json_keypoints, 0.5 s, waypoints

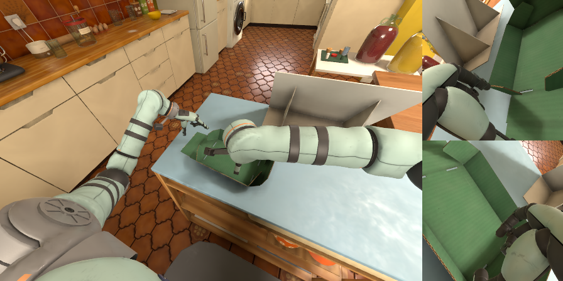R 414 104 101, -18 -2 -98, 97 12 -19, 30, tips 13 10 91, 13 69 91, 5 37 63. L 512 323 78, 9 -15 -99, -55 81 -17, 60, tips 13 10 103, 13 -89 104, 5 -37 62. Base. Camera 144 39 543, 56 33 -76, 44 -90 -6
{"right": {"points": [436.1, 107.4, 219.3, 389.7, 101.4, 106.0, 438.4, 107.6, 96.7], "thumb": [13.0, 10.2, 91.0], "index": [13.1, 69.1, 91.3], "middle": [5.3, 36.7, 62.6]}, "left": {"points": [500.6, 340.2, 196.6, 489.5, 355.4, 71.5, 533.9, 290.1, 85.3], "thumb": [13.3, 10.1, 103.4], "index": [13.0, -88.8, 103.9], "middle": [5.3, -36.7, 62.4]}, "base": [0.0, 0.0, 0.000]}

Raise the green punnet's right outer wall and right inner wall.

{"right": {"points": [437.3, 125.1, 200.6, 390.7, 118.9, 87.3, 439.4, 125.1, 78.0], "thumb": [13.1, 10.3, 91.0], "index": [12.7, 69.0, 90.7], "middle": [5.3, 37.2, 62.3]}, "left": {"points": [503.1, 362.2, 182.5, 491.9, 377.0, 57.4, 537.7, 312.7, 71.3], "thumb": [13.3, 10.2, 103.4], "index": [13.4, -89.0, 103.8], "middle": [5.3, -36.6, 62.4]}}
